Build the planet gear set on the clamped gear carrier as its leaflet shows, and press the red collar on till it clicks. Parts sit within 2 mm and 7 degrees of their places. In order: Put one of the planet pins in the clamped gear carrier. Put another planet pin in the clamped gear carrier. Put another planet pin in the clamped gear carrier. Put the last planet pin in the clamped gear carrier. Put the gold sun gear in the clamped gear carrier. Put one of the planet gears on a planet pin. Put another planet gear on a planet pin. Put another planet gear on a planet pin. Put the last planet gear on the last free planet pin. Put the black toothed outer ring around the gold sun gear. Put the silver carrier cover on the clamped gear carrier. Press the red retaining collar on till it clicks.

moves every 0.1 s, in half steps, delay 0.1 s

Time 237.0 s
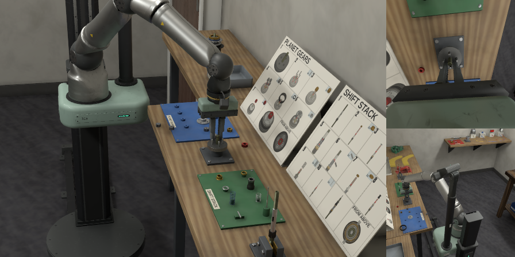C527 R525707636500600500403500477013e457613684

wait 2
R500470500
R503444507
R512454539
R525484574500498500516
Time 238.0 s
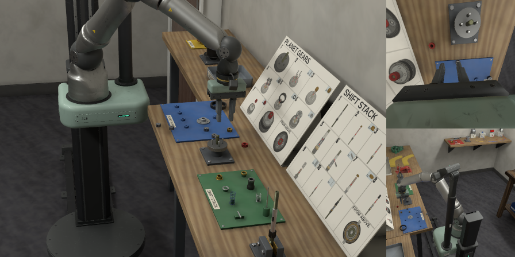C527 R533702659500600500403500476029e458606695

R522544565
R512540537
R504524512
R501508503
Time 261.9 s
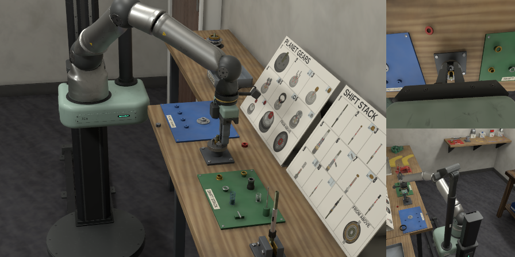C527 R531707633500600500524500403014e455621674

hold
R500500500500500500510
R500500500500500500507
hold
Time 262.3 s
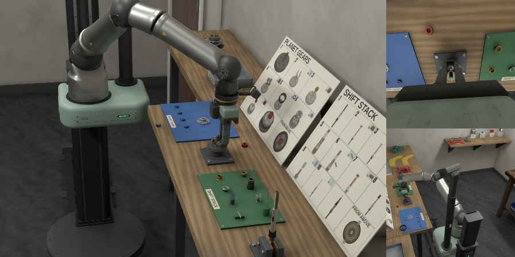C527 R531707633500600500524500403025e455621674

hold
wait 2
R500468500
R495440504
R473446523
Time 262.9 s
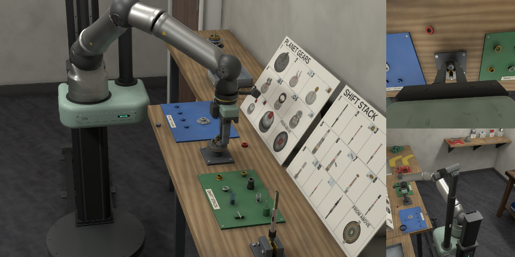C527 R531704633500600500524500403021e455620675

R449472545500500500507e449444526
R430494562e437436533
R422510571
R419518576
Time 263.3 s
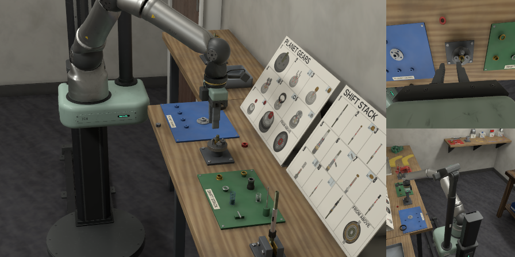C527 R520697642500600500524500403028e445608681

R414518575
R415516573
R418518573
R418520573
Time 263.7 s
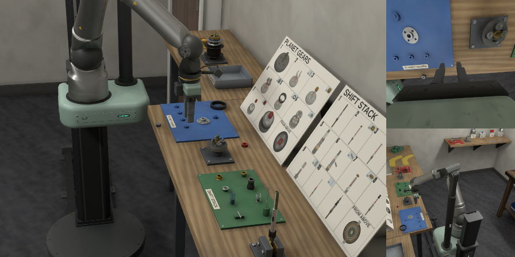C527 R502701658501600499524499403028e432595694

R418520573
R424524567
R436532556
R457536539
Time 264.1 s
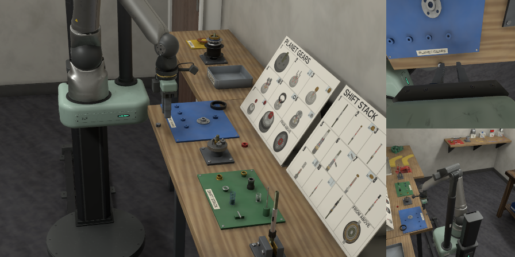C527 R484706674501600499524499403028e424588708

R477532521
R490520508
hold
hold
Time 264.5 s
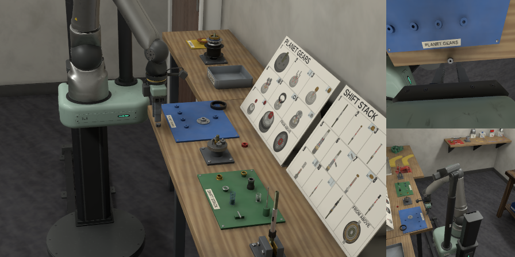C527 R477713680500600500524500403028e424587710

hold
R503514499
R504526501
R503524499
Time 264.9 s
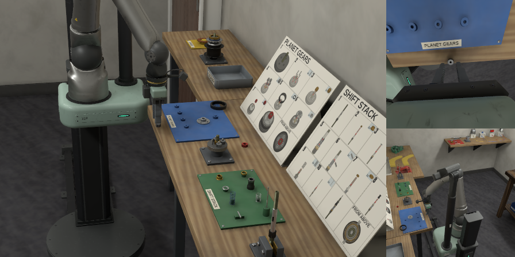C527 R478715680500600500524500403028e424588708

R500516500
R500508500
hold
hold
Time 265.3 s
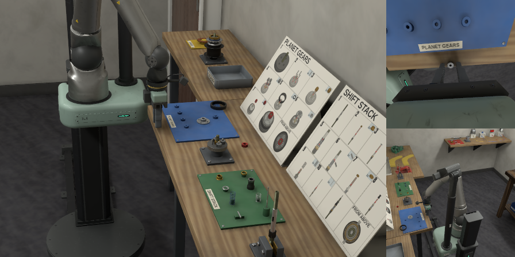C527 R478718680500600500524500403028e426589705

R501502498500500500472
hold
R500500500
hold
hold
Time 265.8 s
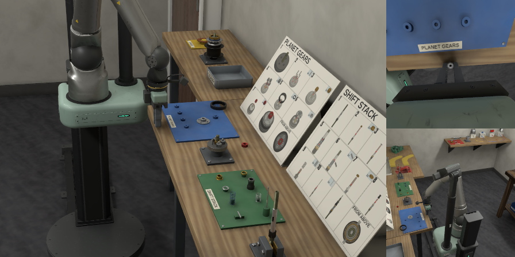C527 R478718680500600500524500403015e426589705

hold
R500486500
R501470498
R511446488
R523430472
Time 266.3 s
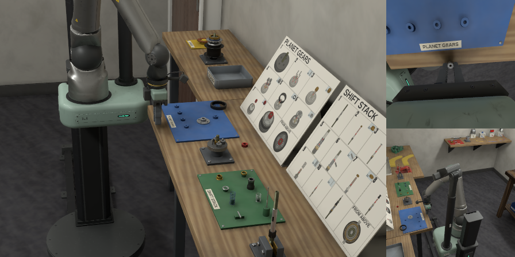C527 R478715680500600500524500403014e425588707

R546436449
R567454424
R579472410
R581484407
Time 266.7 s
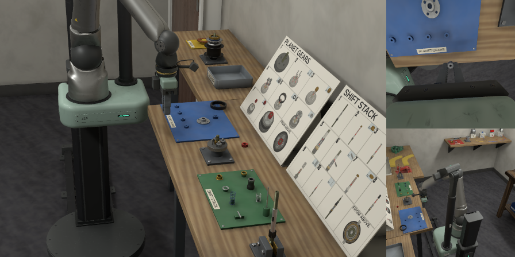C527 R488701669500600500524500403015e425589705

R581488407
R582488408
R580486409
R579490410
